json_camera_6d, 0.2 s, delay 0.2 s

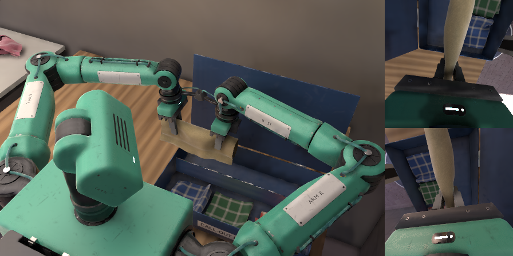R 86 45 1156, -9 68 73, 42 -63 65, 22. L -51 0 1202, 9 75 66, -42 63 -65, 20. Base. Camera 1041, 1 -72 -69
{"right": {"position": [0.086, 0.045, 1.156], "rotation": [-0.901, -0.368, 0.229, 0.423, -0.634, 0.647], "gripper": 0.022}, "left": {"position": [-0.051, 0.000, 1.202], "rotation": [0.902, 0.216, -0.373, -0.421, 0.628, -0.654], "gripper": 0.020}, "base": [0.000, 0.000, 0.000]}

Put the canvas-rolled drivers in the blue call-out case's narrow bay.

{"right": {"position": [0.087, 0.045, 1.155], "rotation": [-0.902, -0.368, 0.227, 0.422, -0.635, 0.647], "gripper": 0.012}, "left": {"position": [-0.051, 0.000, 1.201], "rotation": [0.903, 0.215, -0.372, -0.419, 0.630, -0.654], "gripper": 0.011}, "base": [0.001, -0.017, 0.000]}
